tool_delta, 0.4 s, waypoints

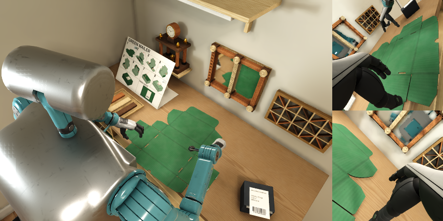R 247 940 605, 12 98 15, 63 -19 75, 71, tips 15 -12 123, 15 104 124, 6 44 77. L -165 940 705, 19 98 2, -98 19 -9, 56, tips 15 -11 125, 21 -82 126, 4 -82 125. Base. Camera 1000, 0 73 69, 100 0 0

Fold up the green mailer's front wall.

R510480499499500498486t500511501i500489501m501499497 L506469507496502510500t500500500m500499500
